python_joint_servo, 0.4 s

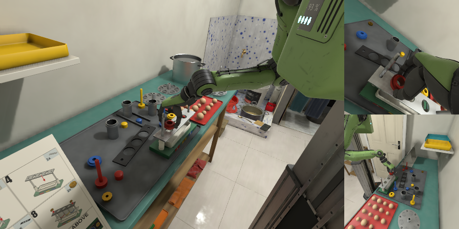R joints -33 34 125 -63 53, 313 -316 122, -1 0 -100, 90 -44 -1, 40, tips 16 18 124, 24 73 126, 6 73 125, -10 44 55. Torso joints 886. Base. Camera 301 271 545, 1 -84 -55, -100 -6 7
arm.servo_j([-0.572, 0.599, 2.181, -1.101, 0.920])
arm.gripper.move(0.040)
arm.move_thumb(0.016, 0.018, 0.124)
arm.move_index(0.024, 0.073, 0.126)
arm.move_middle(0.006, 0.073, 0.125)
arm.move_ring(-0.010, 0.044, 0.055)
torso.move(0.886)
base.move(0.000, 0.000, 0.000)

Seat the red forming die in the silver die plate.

arm.servo_j([-0.563, 0.572, 2.148, -1.080, 0.895])
arm.gripper.move(0.025)
arm.move_thumb(0.018, 0.042, 0.119)
arm.move_index(0.023, 0.061, 0.122)
arm.move_middle(0.006, 0.062, 0.121)
